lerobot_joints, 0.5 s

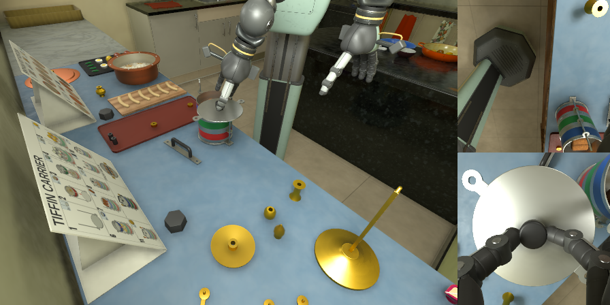R joints 118 -4 -127 84 -75 24 -25, 566 -67 1115, 9 -33 -94, -97 -24 -1, 21, tips 0 -21 144, 23 78 145, 0 18 146, -23 78 145. L joints 136 45 -127 123 -72 24 -52, 448 245 1181, -1 0 -100, 83 -56 0, 126, tips 0 86 139, 23 -84 140, 0 -84 140, -23 -84 140. Torso joints 866. Base. Camera 1121 165 1456, -70 -26 -67, -36 93 2
{"right_j1.pos": 117.7, "right_j2.pos": -4.2, "right_j3.pos": -127.3, "right_j4.pos": 83.7, "right_j5.pos": -74.5, "right_j6.pos": 23.8, "right_j7.pos": -24.9, "right_grip.pos": 17, "right_thumb_x.pos": 0.0, "right_thumb_y.pos": -20.7, "right_thumb_z.pos": 144.1, "right_index_x.pos": 23.0, "right_index_y.pos": 78.4, "right_index_z.pos": 144.8, "right_middle_x.pos": 0.0, "right_middle_y.pos": 17.9, "right_middle_z.pos": 145.7, "right_ring_x.pos": -23.0, "right_ring_y.pos": 78.0, "right_ring_z.pos": 145.3, "left_j1.pos": 135.5, "left_j2.pos": 45.3, "left_j3.pos": -127.0, "left_j4.pos": 122.9, "left_j5.pos": -71.5, "left_j6.pos": 24.5, "left_j7.pos": -52.4, "left_grip.pos": 100, "left_thumb_x.pos": 0.0, "left_thumb_y.pos": 85.5, "left_thumb_z.pos": 138.7, "left_index_x.pos": 23.0, "left_index_y.pos": -83.9, "left_index_z.pos": 140.4, "left_middle_x.pos": 0.0, "left_middle_y.pos": -83.7, "left_middle_z.pos": 140.3, "left_ring_x.pos": -23.0, "left_ring_y.pos": -84.4, "left_ring_z.pos": 140.2, "t1.pos": 866.3, "forward.pos": 0.0, "left.pos": 0.0, "turn_left.pos": 0.0}

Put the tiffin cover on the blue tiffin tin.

{"right_j1.pos": 123.4, "right_j2.pos": -2.6, "right_j3.pos": -128.7, "right_j4.pos": 89.8, "right_j5.pos": -74.1, "right_j6.pos": 34.4, "right_j7.pos": -3.7, "right_grip.pos": 5, "right_thumb_x.pos": 0.0, "right_thumb_y.pos": -9.2, "right_thumb_z.pos": 140.0, "right_index_x.pos": 23.0, "right_index_y.pos": 78.5, "right_index_z.pos": 144.7, "right_middle_x.pos": 0.0, "right_middle_y.pos": 1.5, "right_middle_z.pos": 139.3, "right_ring_x.pos": -23.0, "right_ring_y.pos": 78.6, "right_ring_z.pos": 144.8, "left_j1.pos": 135.5, "left_j2.pos": 45.2, "left_j3.pos": -127.0, "left_j4.pos": 122.9, "left_j5.pos": -71.5, "left_j6.pos": 24.5, "left_j7.pos": -52.4, "left_grip.pos": 100, "left_thumb_x.pos": 0.0, "left_thumb_y.pos": 85.7, "left_thumb_z.pos": 138.1, "left_index_x.pos": 23.0, "left_index_y.pos": -84.7, "left_index_z.pos": 140.3, "left_middle_x.pos": 0.0, "left_middle_y.pos": -83.8, "left_middle_z.pos": 140.3, "left_ring_x.pos": -23.0, "left_ring_y.pos": -84.5, "left_ring_z.pos": 140.1, "t1.pos": 866.3, "forward.pos": -0.1, "left.pos": 0.0, "turn_left.pos": 0.0}
